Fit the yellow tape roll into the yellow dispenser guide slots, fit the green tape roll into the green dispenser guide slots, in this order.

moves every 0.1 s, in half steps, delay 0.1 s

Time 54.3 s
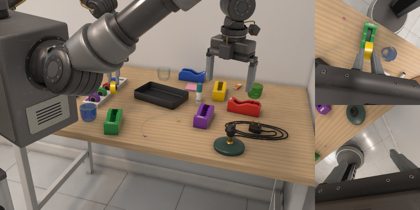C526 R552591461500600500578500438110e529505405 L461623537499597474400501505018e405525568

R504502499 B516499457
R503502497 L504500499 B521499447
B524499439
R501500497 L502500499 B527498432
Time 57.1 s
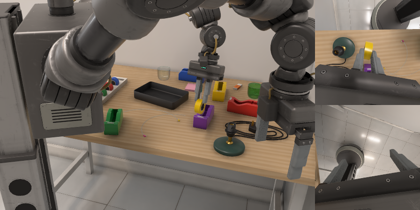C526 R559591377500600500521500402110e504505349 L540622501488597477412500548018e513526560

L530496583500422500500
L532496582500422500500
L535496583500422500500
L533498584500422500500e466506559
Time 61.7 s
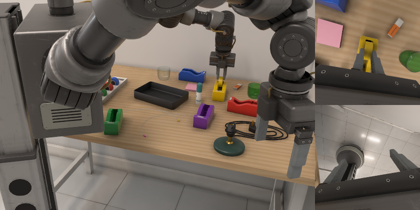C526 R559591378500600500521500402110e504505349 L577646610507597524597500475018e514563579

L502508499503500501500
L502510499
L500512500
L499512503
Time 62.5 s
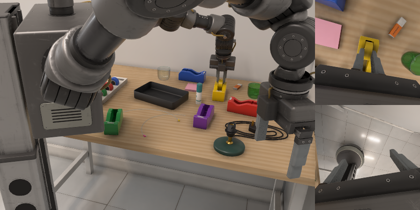C526 R559591378500600500521500402110e504505349 L577650610506597525597500475018e515566577

hold
hold
L500504500498500501520
hold
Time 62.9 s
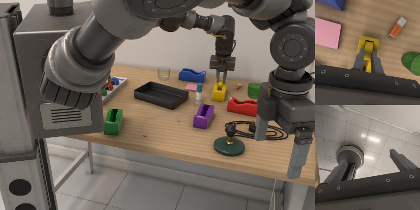C526 R559591378500600500521500402110e504505349 L577650610506597525597500476018e515566577

L500504500500500500500
hold
hold
hold
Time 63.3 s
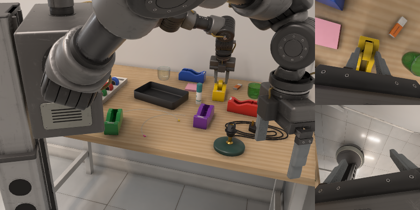C526 R559591378500600500521500402110e504505349 L577651610506597525597500476038e515567577

L500494500
L500474500
L500450500
L498426501
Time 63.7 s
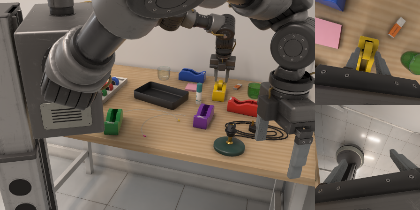C526 R559591378500600500521500402110e504505349 L577646610506597525597500475038e515563577

L498416501
L498428501
L499450498
L500476500
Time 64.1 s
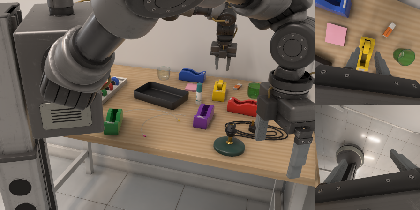C526 R559591378500600500521500402110e504505349 L577633610506597525597500475038e514556578

hold
hold
hold
hold
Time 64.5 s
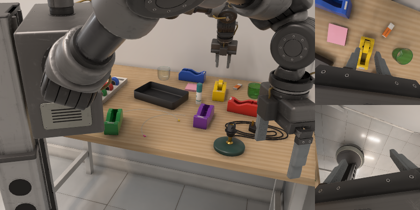C526 R559591378500600500521500402110e504505349 L577631610506597525597500476038e514554578

hold
hold
B497500505
B489500516
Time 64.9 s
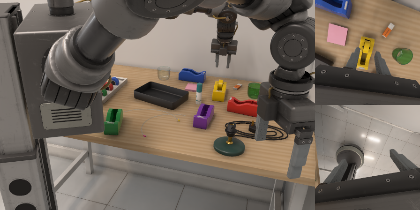C526 R559591378500600500521500402110e504505349 L576631611506597525597500476038e513554578

B479499531
R493496505 L491496503 B470499545
B463498555
R495496504 B458498563
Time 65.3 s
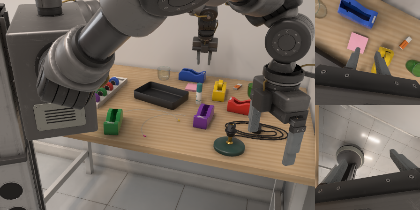C526 R558591390500600500531500405110e506505354 L551632623503597526599501486038e496554583

L498498501 B453497570
L499498498 B452497572
B452497571
B455497567
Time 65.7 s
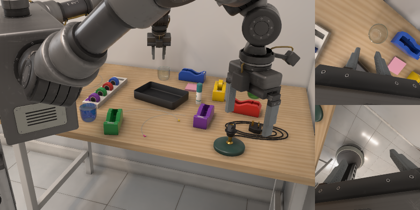C526 R552591413500600500551500414110e509505367 L495631639498597526600500507038e452554589

B459498561
B465498551
B473499539
R504502499 L504500499 B483499525
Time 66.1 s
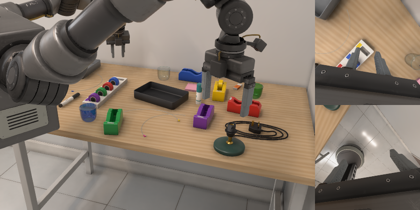C526 R543591430500600500565500424110e509505378 L448631643494597525597500524038e411554586

R506502498 L508502499 B492500511
hold
L508502499
hold
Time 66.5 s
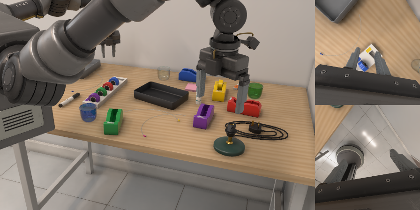C526 R541591432500600500567500426110e508505381 L441631643493597525596500527038e402554583

hold
hold
L498500501
hold
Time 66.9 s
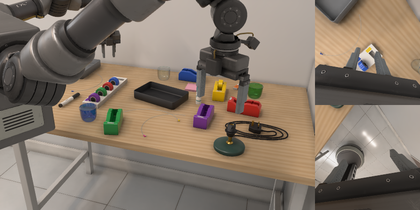C526 R541591433500600500567500426110e508505381 L440631643493597525596500527038e402554583

hold
hold
hold
L494502479496488495500
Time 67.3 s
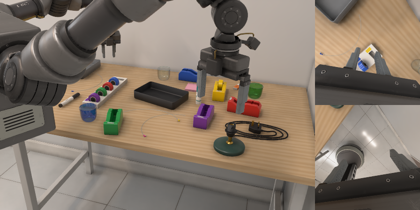C526 R541591433500600500567500426110e508505381 L441631643493597525596500527038e402554583

L492504454490476491505
L487504424483460483500
L481506403477448479508e406472539
L478508387474438475500e397474538
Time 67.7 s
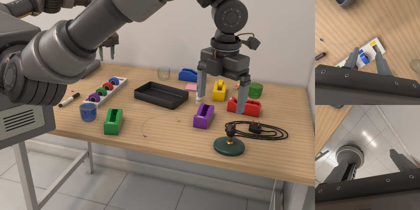C526 R541591433500600500567500426110e508505381 L439632630498599515586494550046e389550590

L476510377471434474500e394490535
L480514377471434474500e393516533
L482514383471438474500e393530529
L484514397475446477500
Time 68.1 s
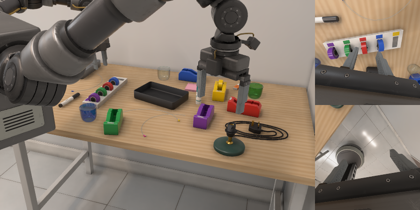C526 R541591432500600500567500426110e508505381 L435634609510599501560493580046e373550595

L484512416478454480500
L490510438482466485500
L493508458488478490500
L499504479492488496500
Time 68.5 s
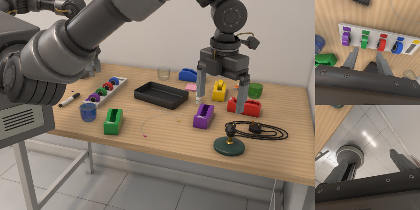C526 R541591433500600500567500426110e508505381 L433636593524597493533498594046e356557598

L499504492
hold
hold
hold
